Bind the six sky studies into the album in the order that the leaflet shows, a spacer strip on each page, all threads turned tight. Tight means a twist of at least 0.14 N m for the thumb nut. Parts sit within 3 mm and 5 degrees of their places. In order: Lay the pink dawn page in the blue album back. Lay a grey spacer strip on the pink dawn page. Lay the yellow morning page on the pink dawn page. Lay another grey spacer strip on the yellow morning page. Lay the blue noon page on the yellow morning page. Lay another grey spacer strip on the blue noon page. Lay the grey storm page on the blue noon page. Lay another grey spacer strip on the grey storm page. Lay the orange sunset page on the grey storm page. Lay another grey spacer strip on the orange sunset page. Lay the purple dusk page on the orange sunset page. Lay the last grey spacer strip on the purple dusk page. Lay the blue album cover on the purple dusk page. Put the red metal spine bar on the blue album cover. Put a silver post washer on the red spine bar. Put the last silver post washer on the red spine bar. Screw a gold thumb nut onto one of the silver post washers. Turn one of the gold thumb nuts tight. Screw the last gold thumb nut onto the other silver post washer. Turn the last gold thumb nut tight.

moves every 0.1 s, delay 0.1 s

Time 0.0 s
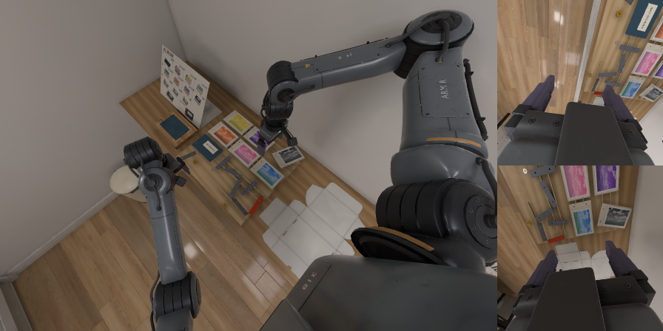C566 R523657340500600500570500571094e590559339 L436656303500600500570500571094e459631221 E454567

hold
R490509497502498503500 L499506497502500501500
R474523493505495509500 L496516493504499501500
R463533487507494514500 L495525484505499501500
R459535483509495516500 L496530477506499502500
R458533478509497517500e484520504 L498532471506498502500
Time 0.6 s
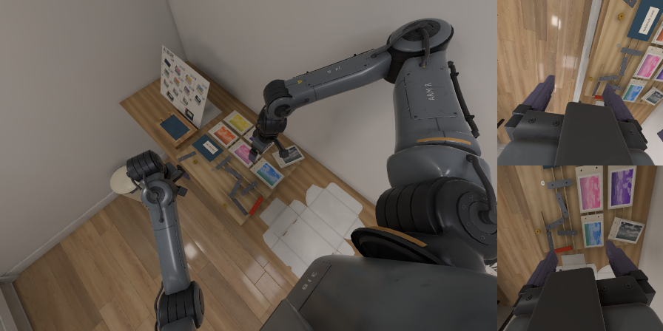C566 R511667336485599508565504576094e587563340 L435664298498600506570497572094e461635214 E454567

R459530474509499519500e485524501 L500533465505498502500
R464525473509503519500e487527500 L504532458503499501500
R471522472508508518500e486529499 L509532449500499500500
R478517474508512516500e489534497 L511528445498500499500
R488513477508516513500e492538494 L513523446498500499500
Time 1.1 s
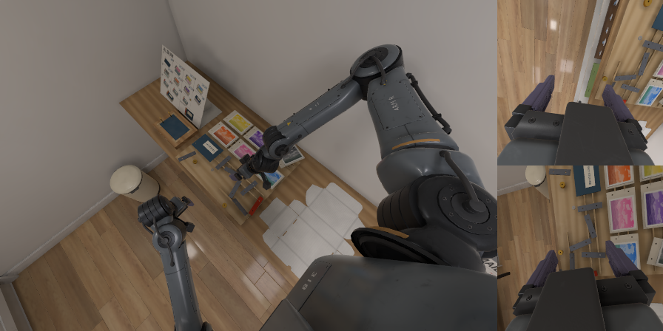C566 R492682322456586526567512573094e578577341 L437682275496599512568494573094e469647189 E454567

R497511481507519510500 L513518451499500500500
R505509486506520506500 L512513457500501502500
R509507490506521503500 L509509465501501502500
R511506492505521500500 L508506472501501502500
R510505495504519498500 L506503482
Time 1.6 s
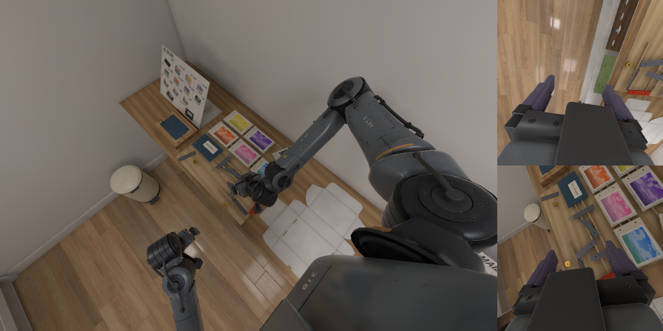C566 R493687314461576551588514546094e571595338 L443689251495599512569495572094e477650163 E454567

R509503499504517496500 L503501492
R506500502503514494500
R504499504502511493500
R501498505500508493500
R498497507498506493500 L500500501
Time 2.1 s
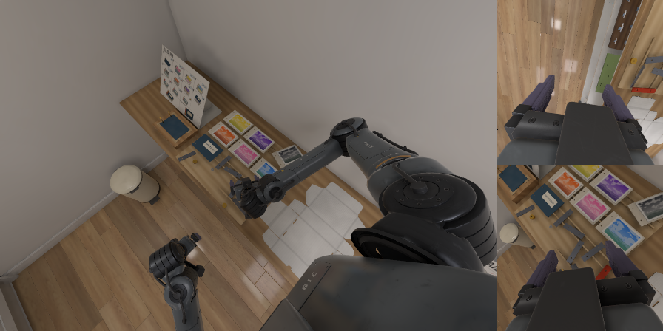C566 R497688314485576563598502521094e579617324 L444690247494599512569496572094e479649158 E454567

R499498506496503493500
R499498504494500494500
R501499501492498495500
R503501497490497497500
R507503494488496499500
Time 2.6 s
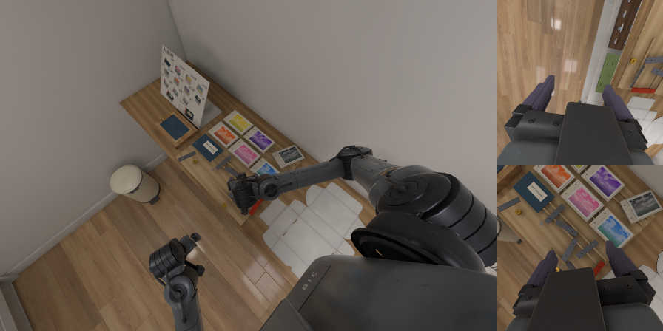C566 R497687316496585553598493519094e586631308 L444690248494599512569496572094e479649158 E454567

R510503492487495500500
R517504491488496501500
R523504491490497502500
R532504493491498503500
R539504494493500503500
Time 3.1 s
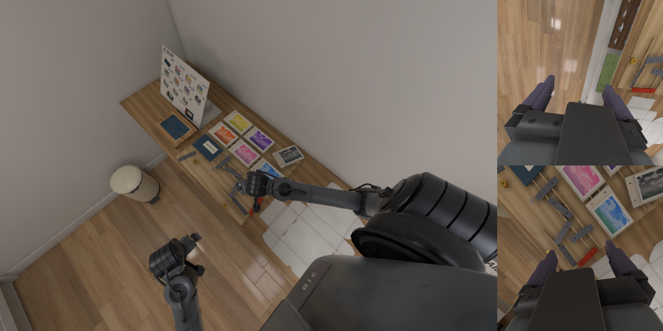C566 R506689311491594532596500527094e598641278 L444690248494599512569496572094e479649158 E454567

R547504495495502501500
R554503497497503499500
R559502497499503497500
R563500497500503495500
R563497497501504494500
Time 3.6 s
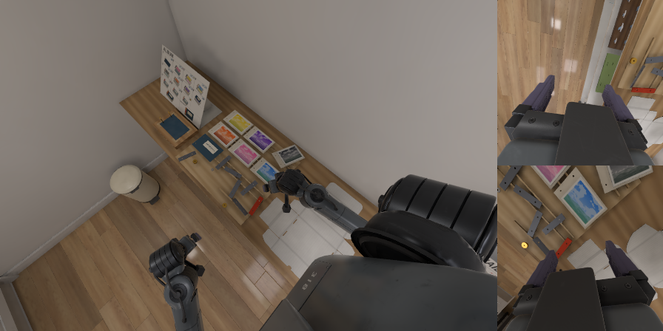C566 R531691308492597524597502524094e607637240 L444690248494599512569496572094e479649158 E454567

R560496496502504493500
R544496498502502494500
R520498500
hold
hold
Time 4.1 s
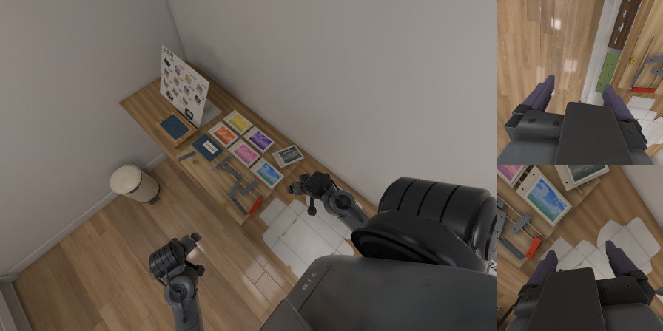C566 R557690306502596526598492519094e611627221 L444690248494599512569496572094e478649158 E454567

hold
hold
hold
hold
R499499501 L498500501500501500500
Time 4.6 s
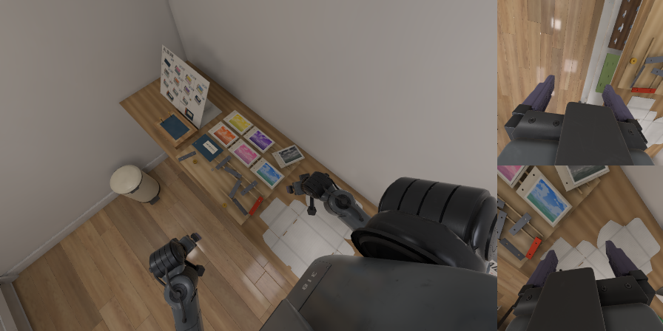C566 R557690307503596527598492519094e612627222 L444690248494599512569496572094e478649158 E454567

R494497505501500501500 L486499505501508503500
R488495511502500503500 L472496510501517507500
R484493515503500504500 L462494513501524510500
R483492515504500504500 L456493514501528512500
R486491515504500503500 L456494510498531511500
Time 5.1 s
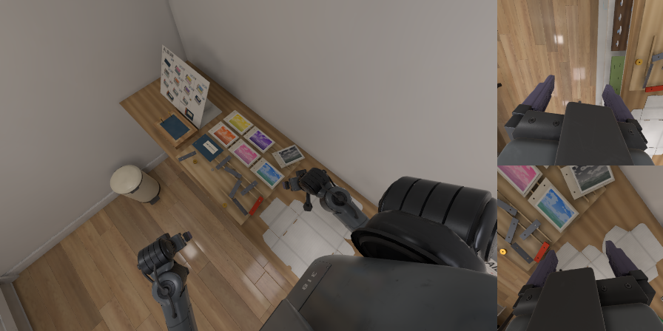C566 R552687311498595530598496519094e608630223 L431688252487598516587504549094e477650162 E454567

R489493512503500503500 L457494505494534510500
R493496506 L458493501493536509500
R498499501 L460494498493537508500
L466496498493536507500
L470497497493535507500
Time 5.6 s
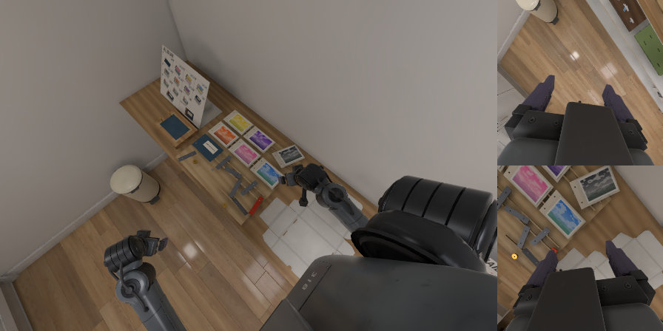C566 R548685316495594533598498519094e606633226 L408685254481597517596521484094e473650174 E454567

L474498493492533505500
L480499490492530503500
L487501488492525502500
L492502487492519501500
L495501492495511500500
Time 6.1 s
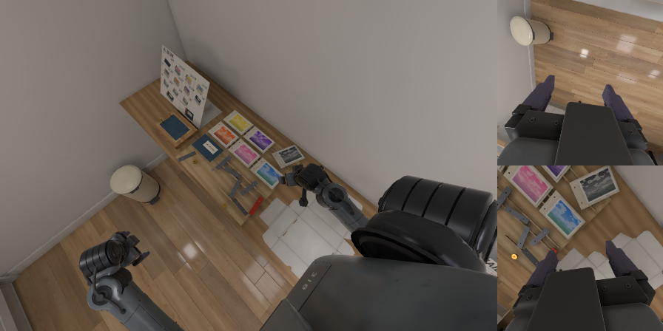C566 R548685316495594533598498519094e606633226 L397685249483598513570521432094e470649182 E454567

hold
hold
L501500499
hold
L500500500 B501501497
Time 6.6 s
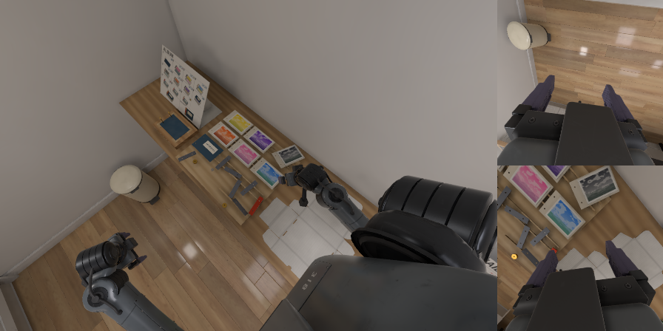C566 R548685316495594533598498519094e606633226 L396685248484598511566519427094e469649183 E454567

B502503490
B503505483
L500500500499500500500 B505507476
B506509470
B507511463
